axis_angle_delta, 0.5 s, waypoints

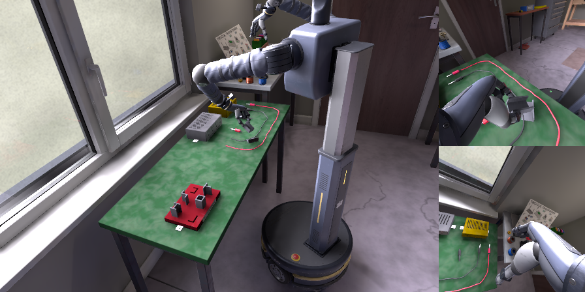R 556 -166 500, 0 0 -100, 100 0 0, 96, tips 15 -12 123, 21 106 124, 4 106 125, -13 107 122, -28 104 102. L 399 98 102, -49 -3 -87, -6 100 0, 20, tips 15 -22 124, 15 -69 125, 7 -45 62, -10 -42 56, -22 -42 51. Base. Camera -670 1060 892, 68 -49 -55, -62 -78 -8

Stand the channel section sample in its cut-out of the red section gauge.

right position: 0.0 0.0 0.0
left position: -3.7 10.3 0.0; rotation: -0.09 -0.39 -0.92 34.8; gripper: 0.6; thumb: 0.1 -1.2 -0.2; index: 0.1 1.0 -0.2; middle: 0.0 0.0 0.0; ring: 0.0 0.0 0.0; little: 0.1 0.1 0.0
base: 0.0 0.0 0.0
